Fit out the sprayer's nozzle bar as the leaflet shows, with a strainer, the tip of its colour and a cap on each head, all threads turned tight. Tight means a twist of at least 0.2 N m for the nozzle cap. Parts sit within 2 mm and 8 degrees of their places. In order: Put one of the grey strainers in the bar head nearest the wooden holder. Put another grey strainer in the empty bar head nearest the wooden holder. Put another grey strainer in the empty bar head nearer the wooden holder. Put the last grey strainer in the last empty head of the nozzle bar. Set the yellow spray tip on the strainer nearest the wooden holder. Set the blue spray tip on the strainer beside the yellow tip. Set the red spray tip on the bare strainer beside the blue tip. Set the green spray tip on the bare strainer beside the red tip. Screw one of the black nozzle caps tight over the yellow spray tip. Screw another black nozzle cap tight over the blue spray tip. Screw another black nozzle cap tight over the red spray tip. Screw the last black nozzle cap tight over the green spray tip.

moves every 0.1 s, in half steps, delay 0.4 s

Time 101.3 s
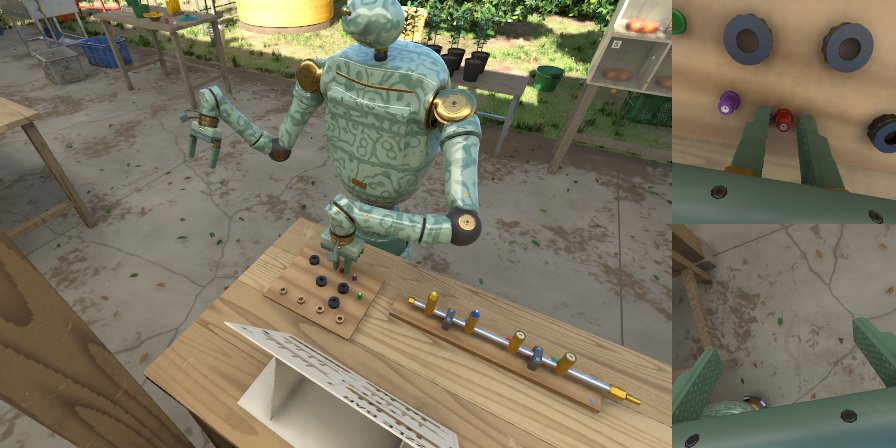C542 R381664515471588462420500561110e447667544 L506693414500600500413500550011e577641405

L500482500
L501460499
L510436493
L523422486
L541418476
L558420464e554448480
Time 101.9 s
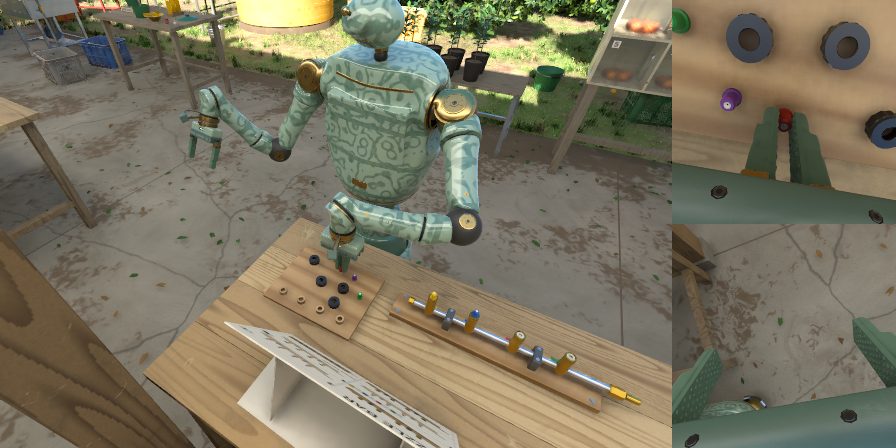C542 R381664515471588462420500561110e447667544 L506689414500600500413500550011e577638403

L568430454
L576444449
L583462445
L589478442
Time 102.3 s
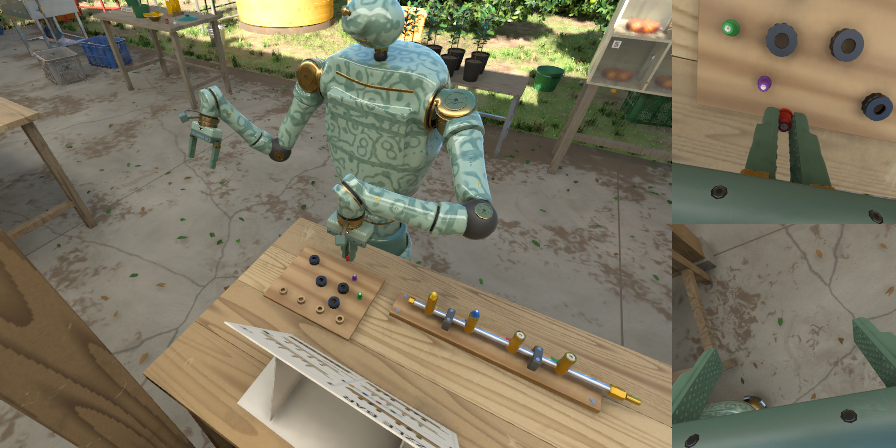C542 R381664515471588462420500561110e447667543 L514672409499600500413500550011e585627398

L590490440
L590496440
L590498440e578484529
L590500440
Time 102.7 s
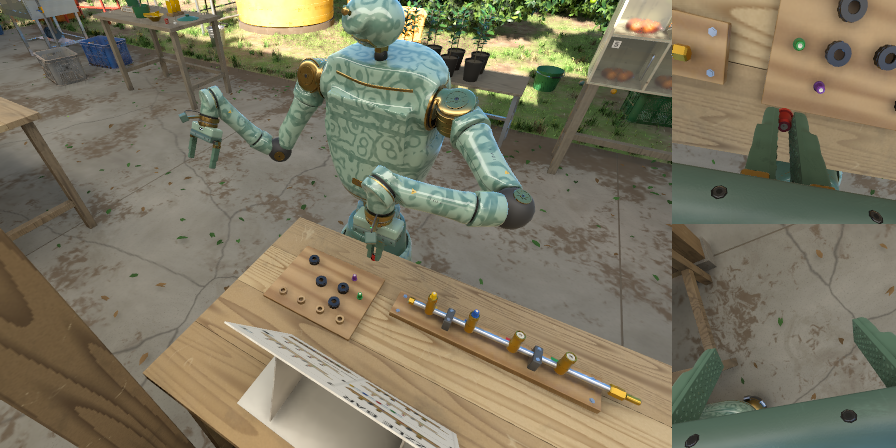C542 R381664515471588462420500561110e447667543 L529663399499600500413499550011e598620398

L590502440
L590500440
L590500440
L590500440
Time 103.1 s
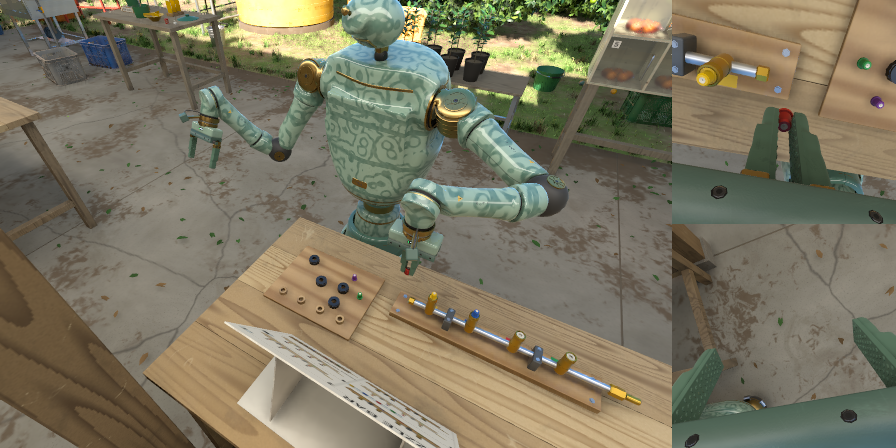C542 R381664515471588462420500561110e447667543 L548662386499600500413499550011e616616403

L590500440
L589500442
L589500442
L589504442
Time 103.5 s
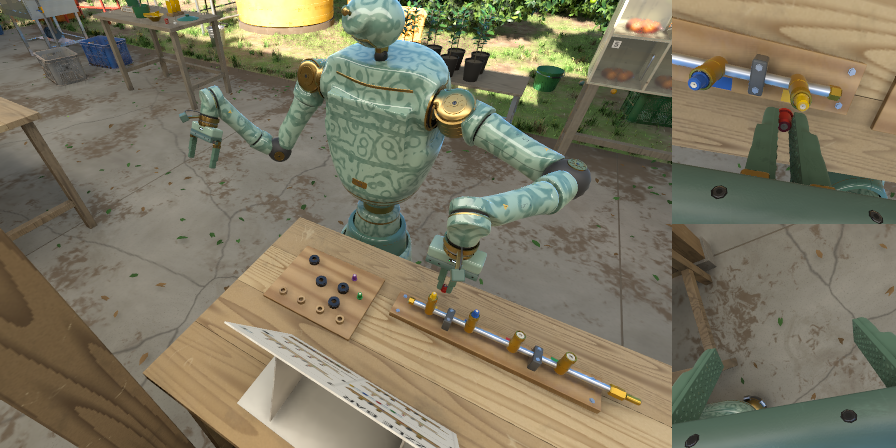C542 R381664515471588462420500561110e447667543 L568663374499600500413499550011e629610410

L585510443
L576518449
L559518460
L540516474500500497500
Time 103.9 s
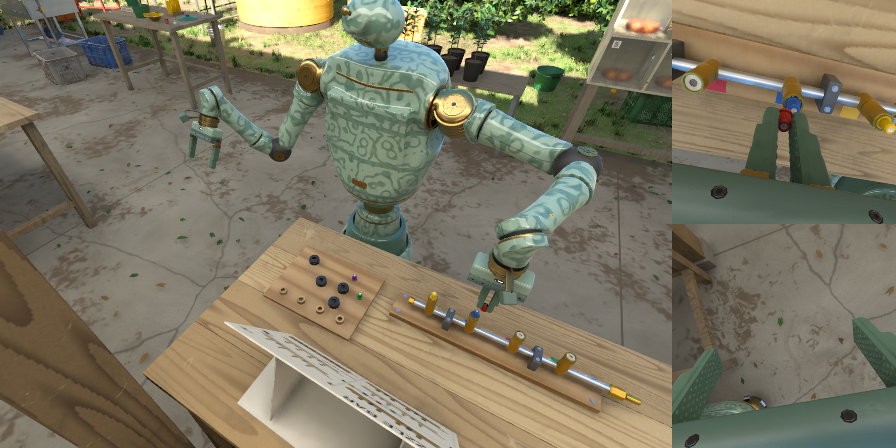C542 R381664515471588462420500561110e447667543 L587663361499600500413499550011e635605415

L518510490
L504504499
hold
hold
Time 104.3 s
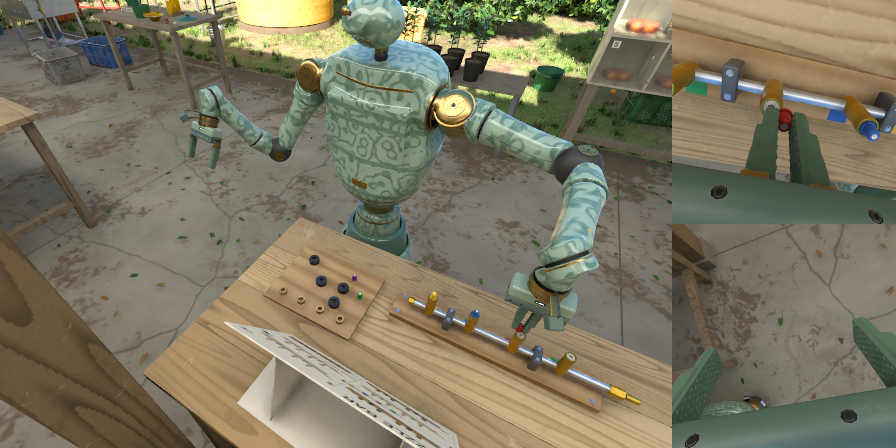C542 R381664515471588462420500561110e447667543 L603666351499600500413499550011e636604415

L501504504
L503508506
L504508507
L503510506
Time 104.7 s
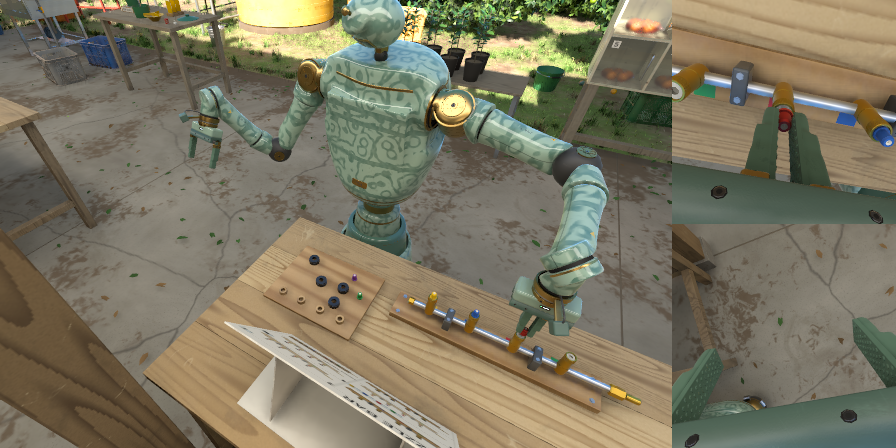C542 R381664515471588462420500561110e447667543 L604667350500600500413500550011e635605415

L503510503
L500510500
L500510500
L500508500
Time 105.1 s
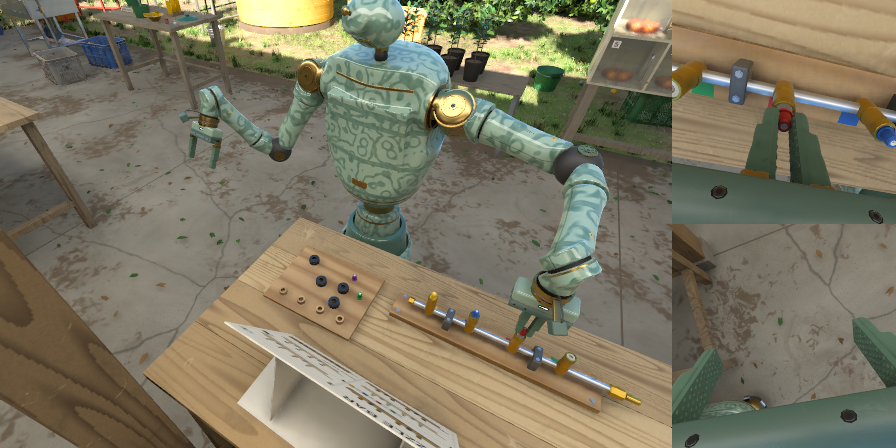C542 R381664515471588462420500561110e447667543 L604669351500600500413500550011e636605415

hold
hold
hold
L499500501500500500511
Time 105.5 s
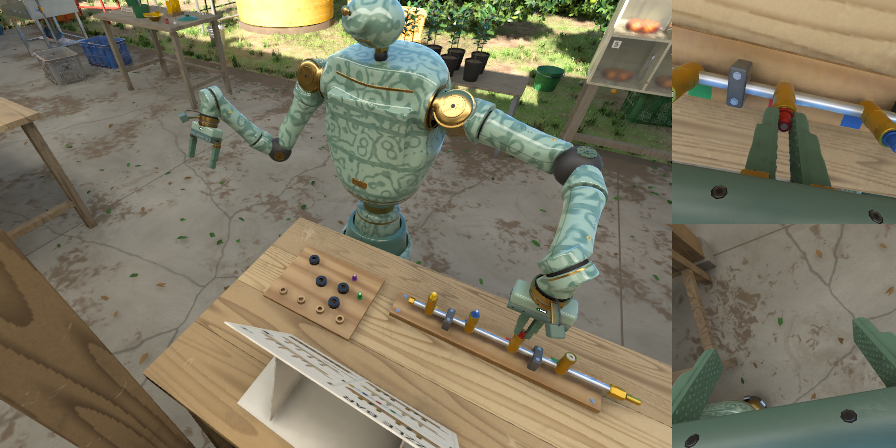C542 R381664515471588462420500561110e447667543 L605671351500600500413500550011e636605415

hold
hold
hold
L501488501
L499470501
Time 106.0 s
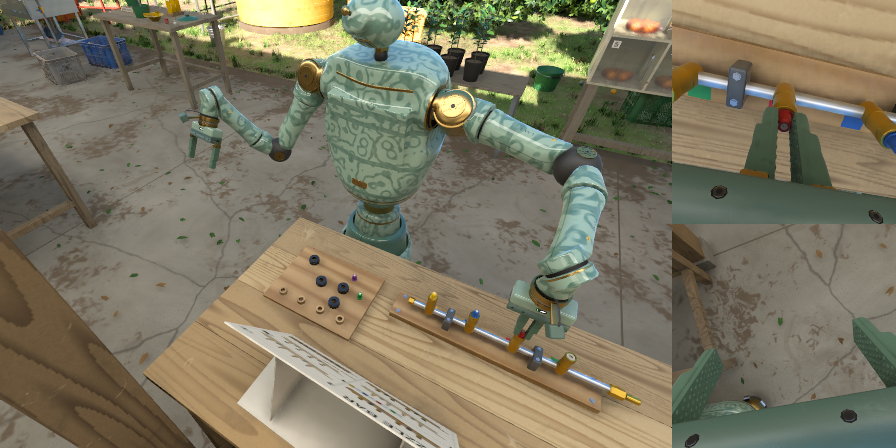C542 R381664515471588462420500561110e447667543 L605671351500600500413500550022e636605415

L482458510
L451460524
L425472536
L412486543
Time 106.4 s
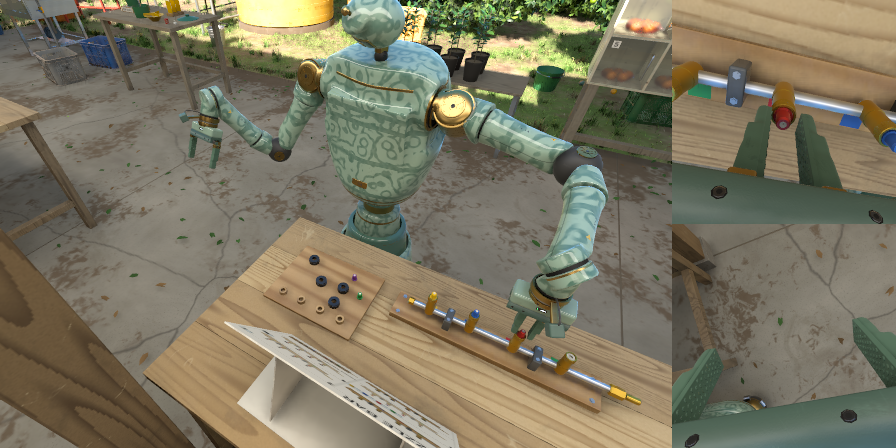C542 R381664515471588462420500561110e447667543 L604670352500600500413500550022e636605415

L408494544501500501503
L407498546
L407500546
L407500546
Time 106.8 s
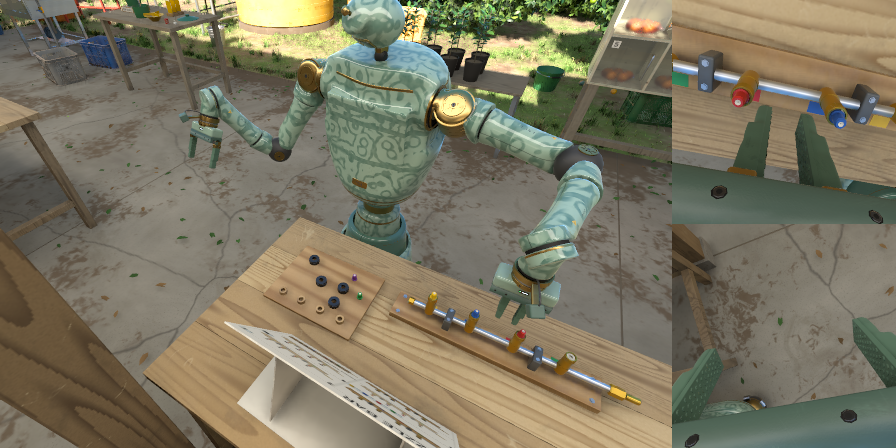C542 R381664515471588462420500561110e447667543 L593663357500600500413500550022e636604415

L405498544
L405498544499500501500
L407500546
L408502547
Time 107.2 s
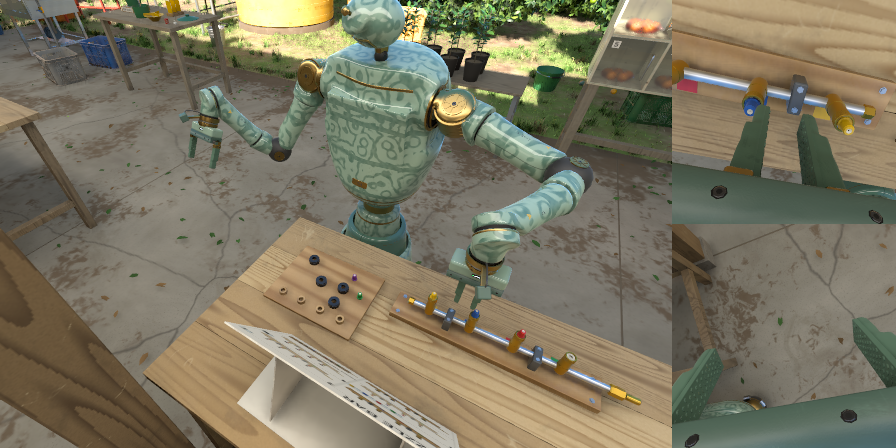C542 R381664515471588462420500561110e447667543 L572663366500600500413500550025e630609411

L408510544
L410524543
L415538540
L422550538
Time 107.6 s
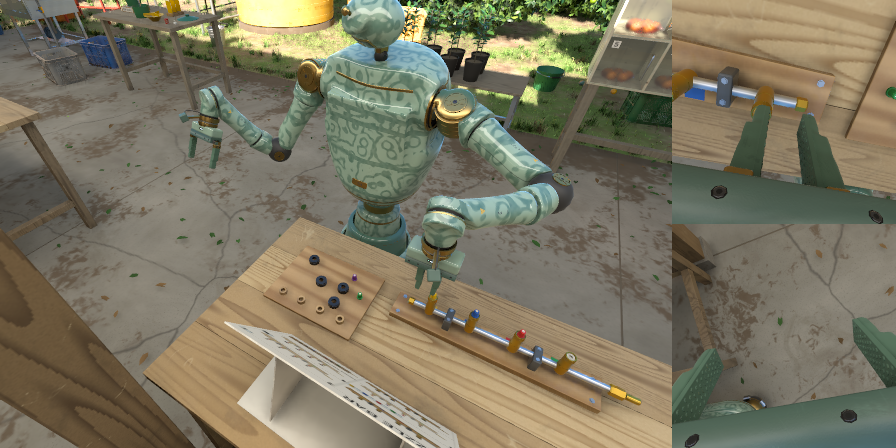C542 R381664515471588462420500561110e447667543 L552663376500600500413500549025e620615405

L429560537
L438564531
L449556526
L463540517
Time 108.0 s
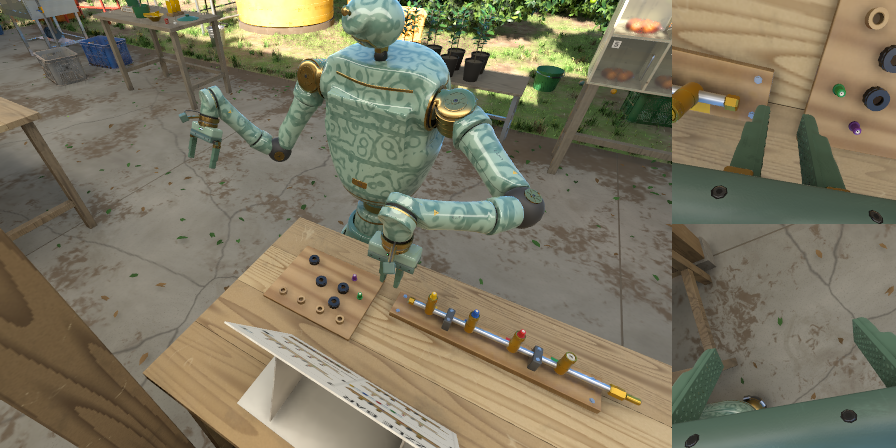C542 R381664515471588462420500561110e447667543 L533669384500600500413500549025e604622400

L479524510
hold
L500502503
hold
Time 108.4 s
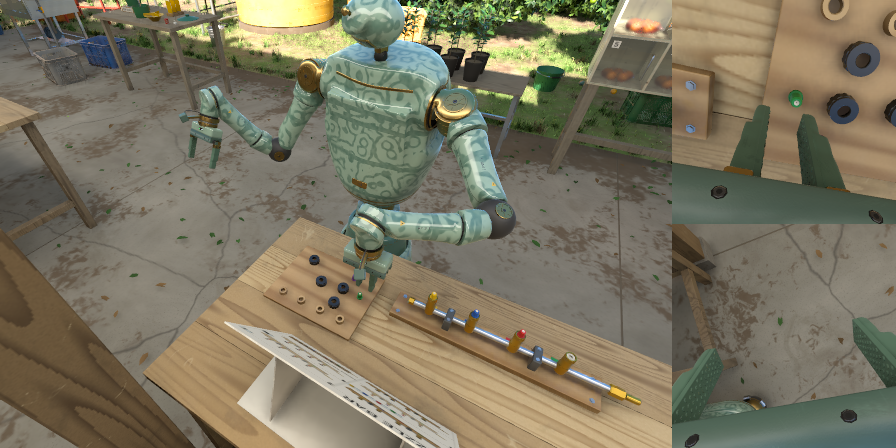C542 R381664515471588462420500561110e447667543 L520682391500600500413500549025e592630400

hold
L500512500
L500526500
L500534500
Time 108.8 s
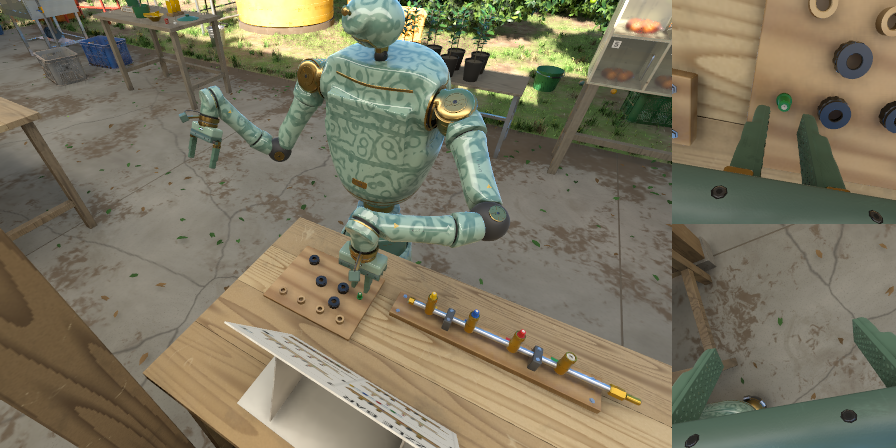C542 R381664515471588462420500561110e447667543 L518684391500600500413500550025e590632401

L500534500
L501526501
L500514500
L500506500
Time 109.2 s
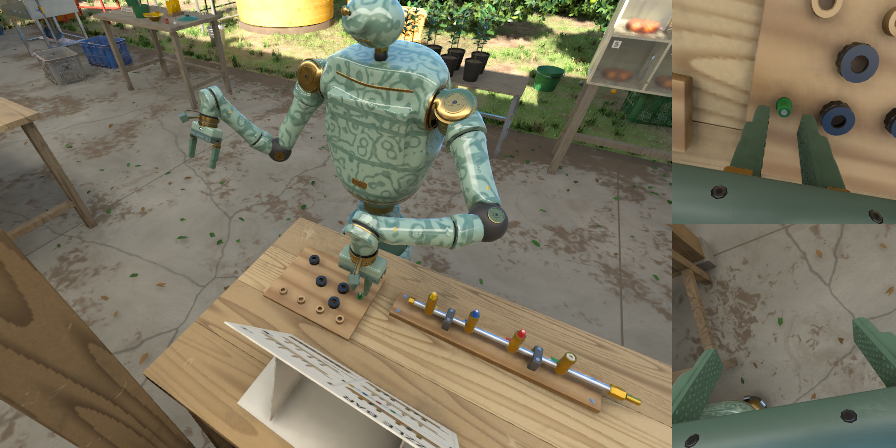C542 R381664515471588462420500561110e447667543 L518688391500600500413500550025e589634402

hold
hold
L501498501500500500484
hold
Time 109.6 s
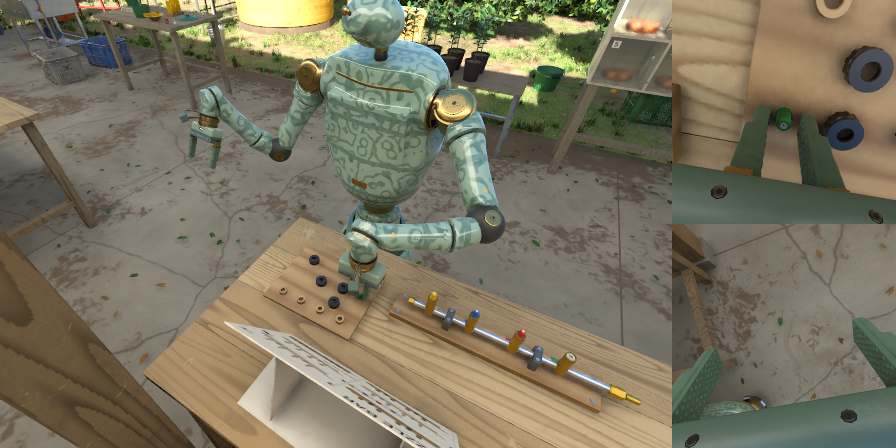C542 R381664515471588462420500561110e447667543 L518693391500600500413500550025e589637403

hold
L500500500
hold
hold
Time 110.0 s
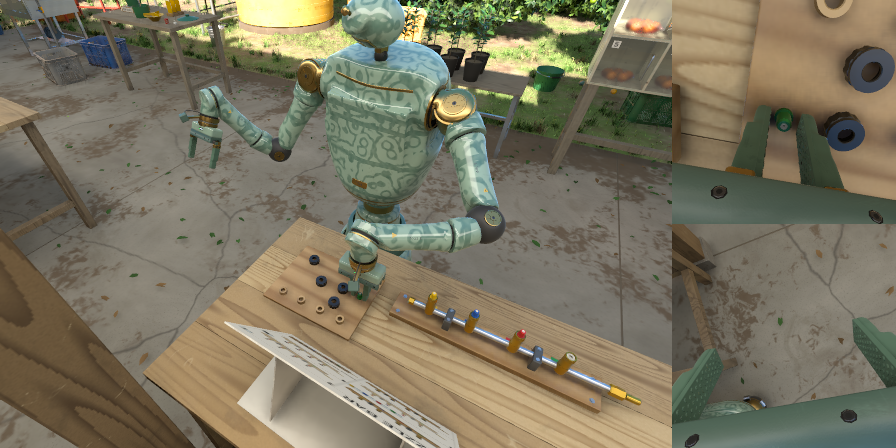C542 R381664515471588462420500561110e447667543 L518693391500600500413500550011e589637403

L500480500
L503458500
L513436496
L527420487e521460484
L545414477
L562420469
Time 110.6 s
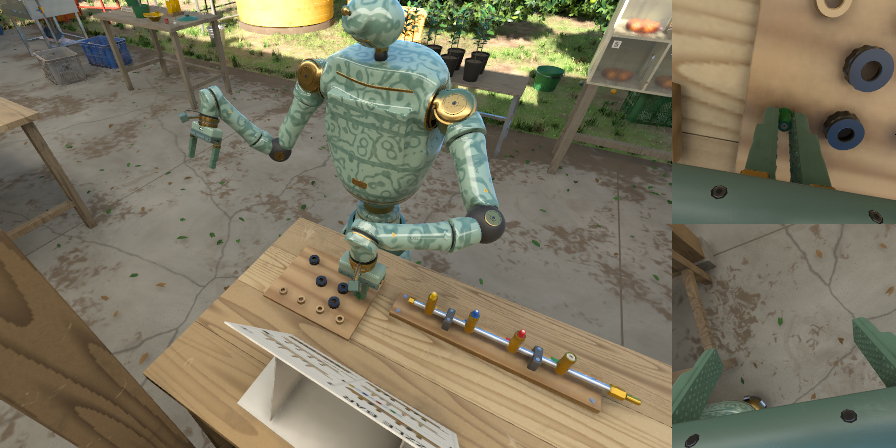C542 R381664515471588462420500561110e447667543 L518691391500600500413500550011e589636403

L575432462
L585444457
L592462453
L596478452501500499500
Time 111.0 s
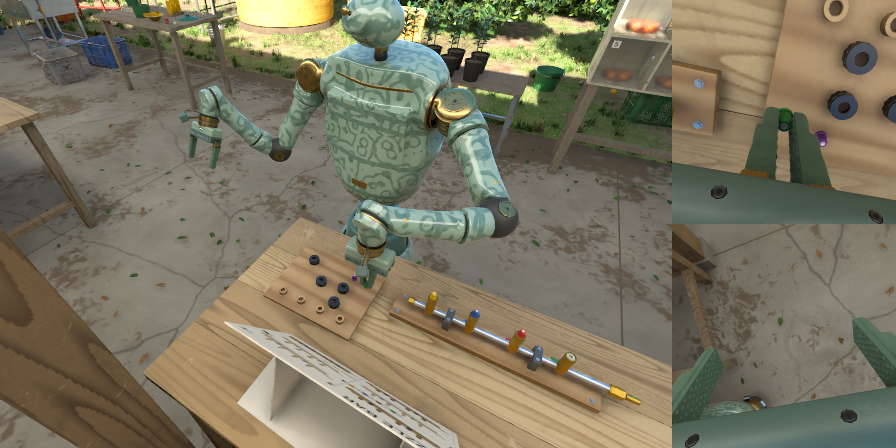C542 R381664515471588462420500561110e447667543 L523675389500600500413500550011e595628400

L599492452
L597498450
L599500449
L599500449
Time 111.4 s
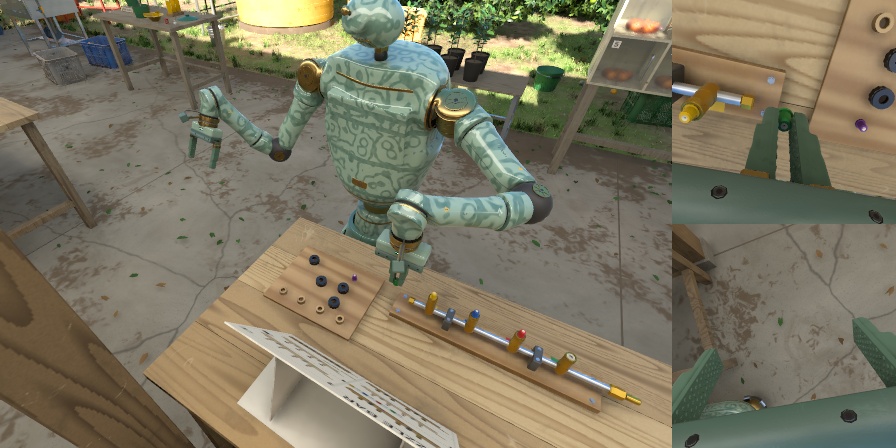C542 R381664515471588462420500561110e447667543 L541663380499600500413499550011e610618401

L599500452
L599500452
L597500450
L597500450
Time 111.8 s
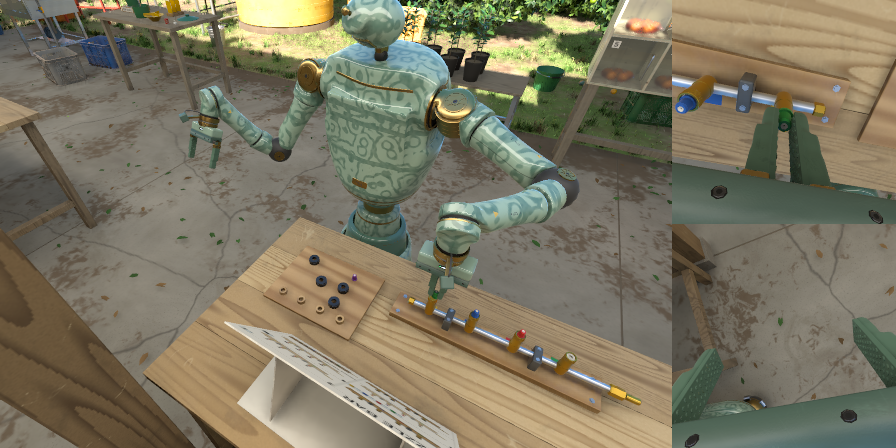C542 R381664515471588462420500561110e447667543 L565662368499600501413499550011e626611408

L597500450
L599500452
L597502450
L597504450
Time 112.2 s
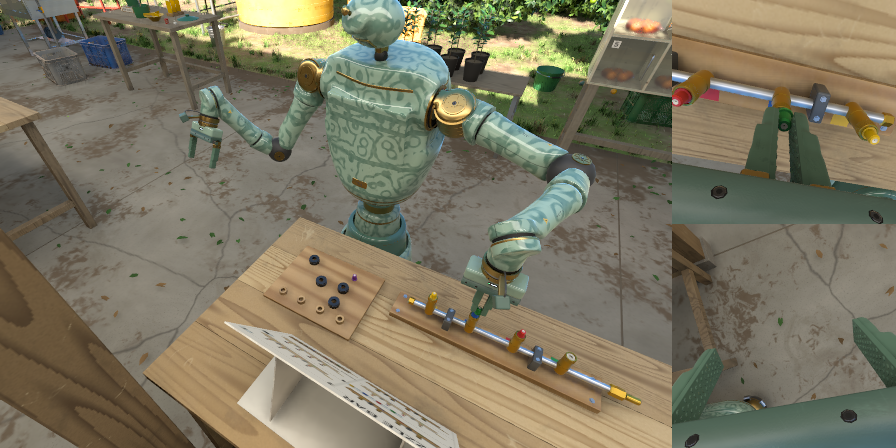C542 R381664515471588462420500561110e447667543 L584663359499600501413499550011e632607412

L593510452
L583516456
L564518467
L542518477
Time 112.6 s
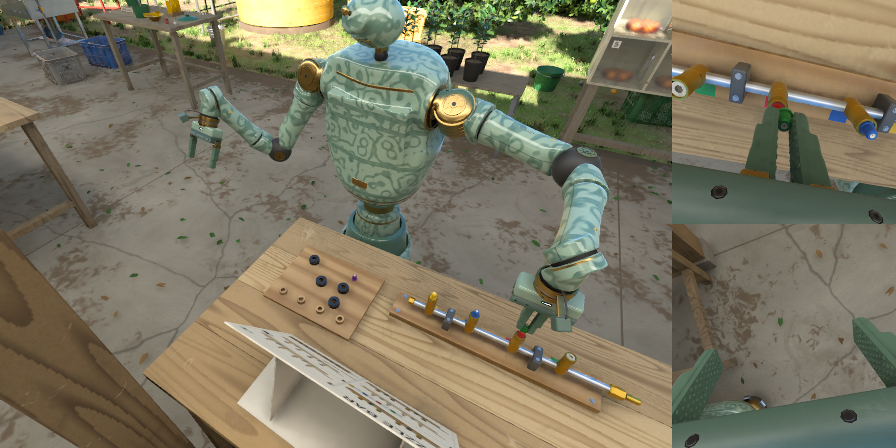C542 R381664515471588462420500561110e447667543 L605663348499600500413499549011e634605414

L520510489
L504502496
hold
hold
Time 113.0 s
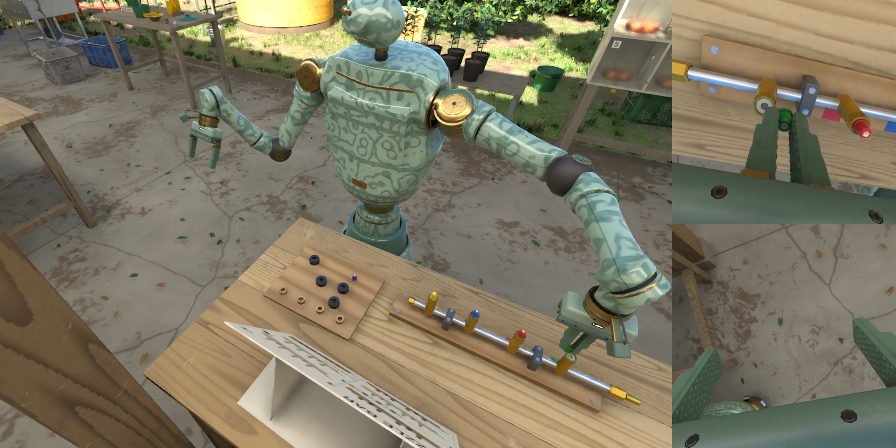C542 R381664515471588462420500561110e447667543 L623665339499600500413499549011e631608411

hold
L501504504
L503508508
L504510507
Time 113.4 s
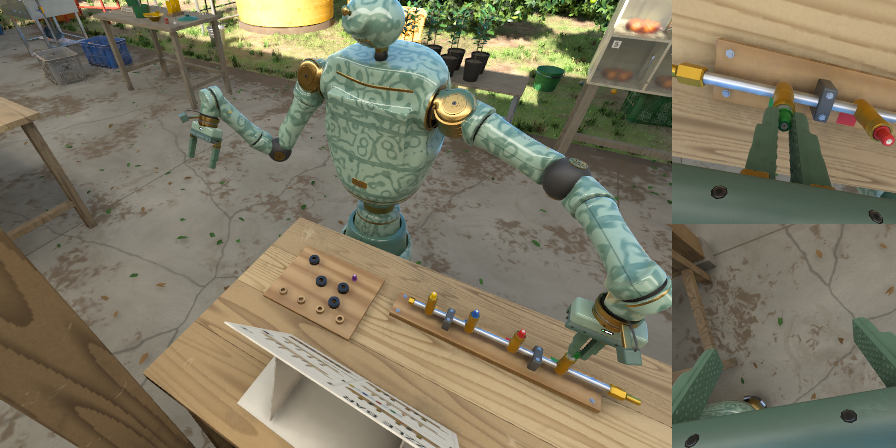C542 R381664515471588462420500561110e447667543 L626667338500600500413500549011e629610410

L504510504
L503510503
L500510503
L500510503
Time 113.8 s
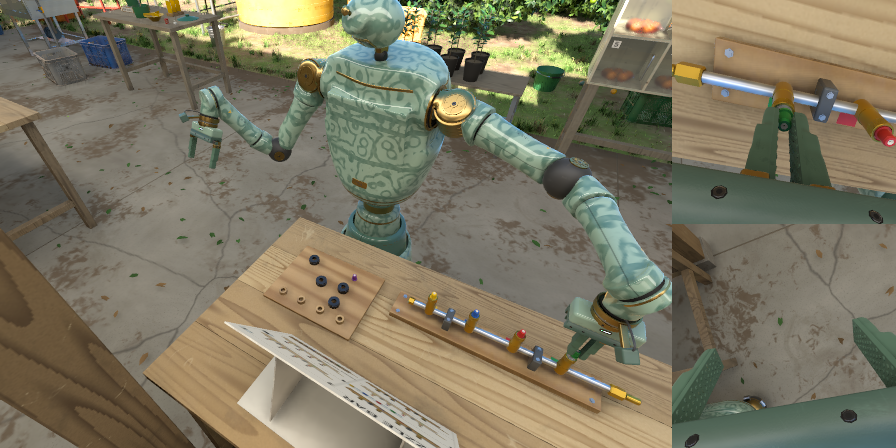C542 R381664515471588462420500561110e447667543 L626668339500600500413500550011e630609411

L500508500
L500504500
hold
hold
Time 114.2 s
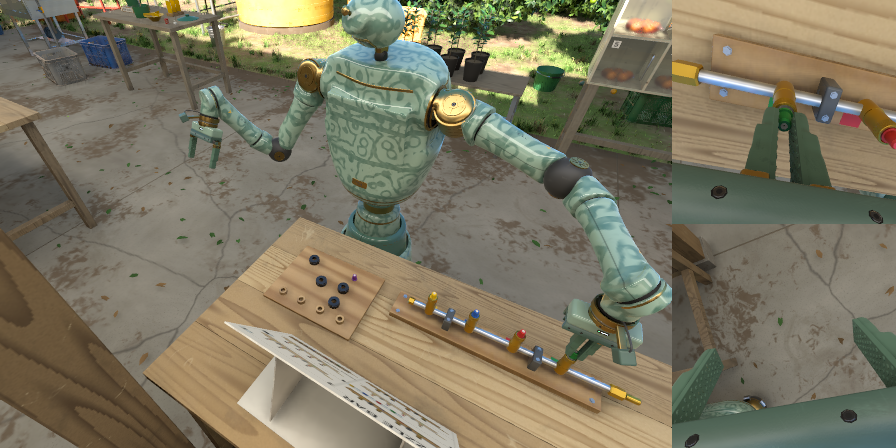C542 R381664515471588462420500561110e447667543 L626670339500600500413500549011e630610411

L500500500500500500511
hold
hold
hold
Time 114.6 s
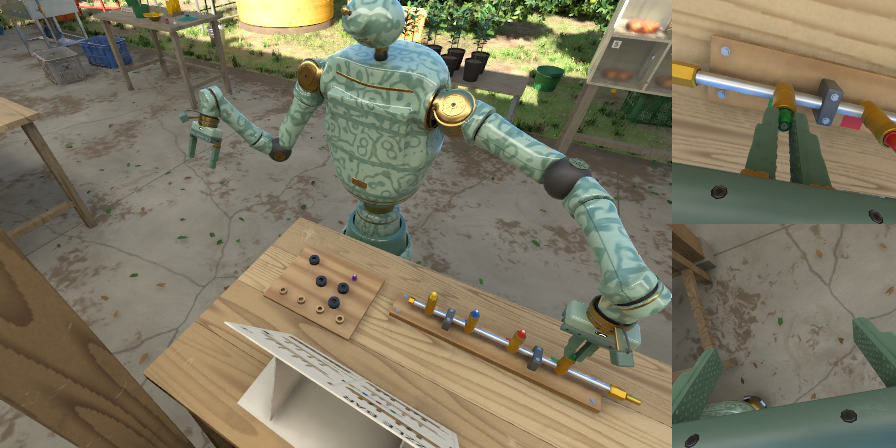C542 R381664515471588462420500561110e447667543 L626671339500600500413500549011e630610411

L500488503
L497466503500496500500
L477454514500494500500
L446460534500492500500
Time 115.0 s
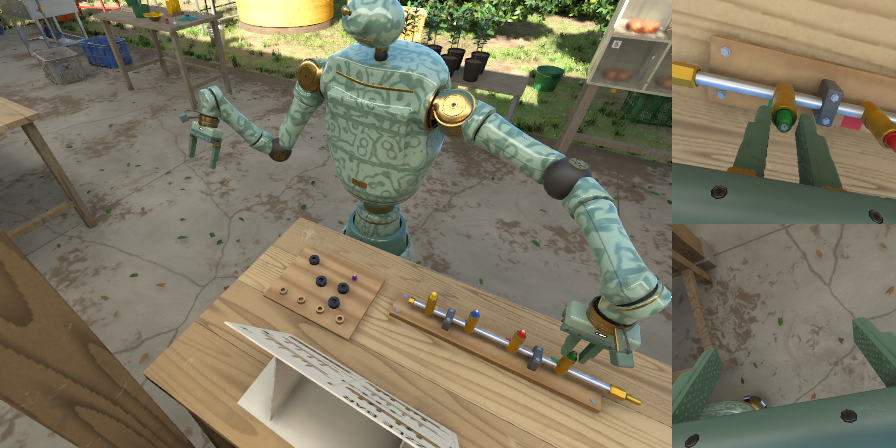C542 R381664515471588462420500561110e447667543 L626671339500600500413500549022e630610411

L421476551500490500500
L408488558501488501500
L405496561501488501522
L404500560501490501500
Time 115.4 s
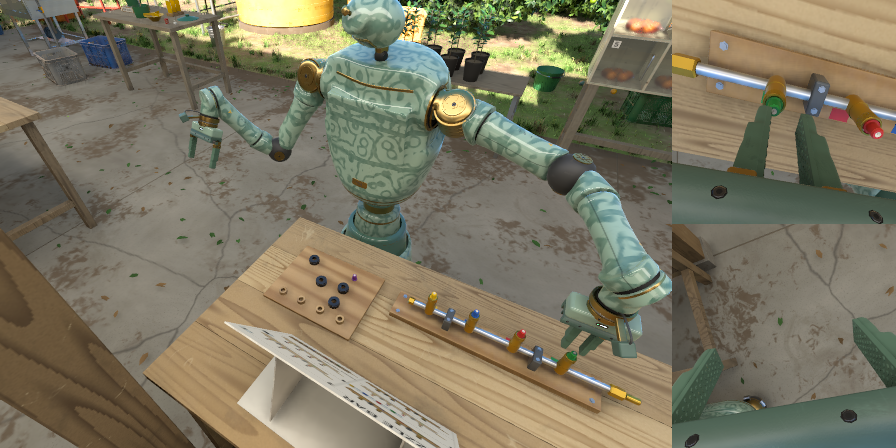C542 R381664515471588462420500561110e447667543 L623665341500600500412500547022e632608412

L403500561501490501500
L403500561501490501500
L404500560501490501500
L404500560501490501500
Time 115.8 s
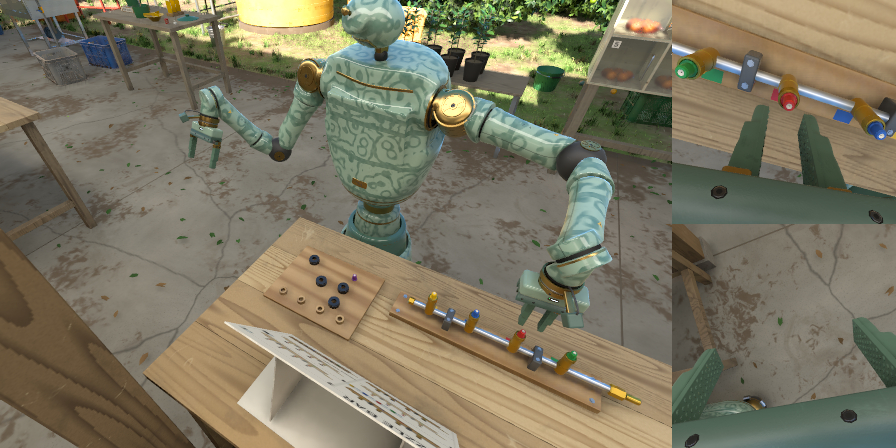C542 R381664515471588462420500561110e447667543 L603662353500600499408501539041e637602416

L404500560501488501500
L404500560501488501500
L404498560501490501500
L404498560501490501500
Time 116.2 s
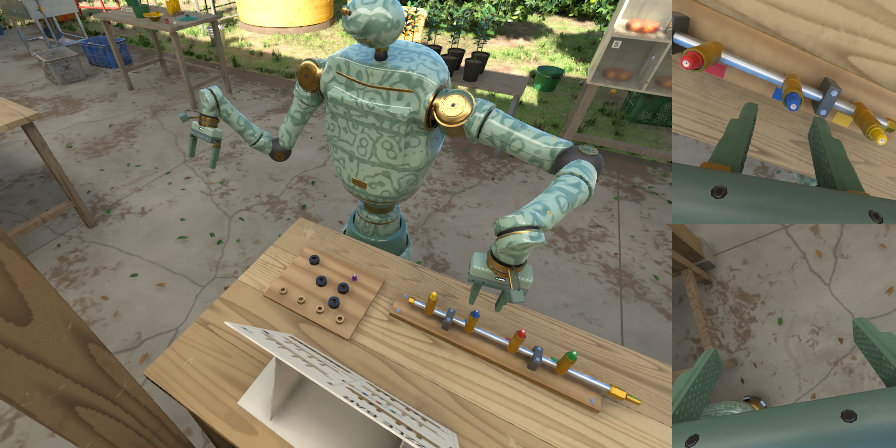C542 R381664515471588462420500561110e447667543 L580662367500600500405500531044e635606414

L405498558500490500500
L405500558500490500500
L405500558501490501500
L405498558501488501500
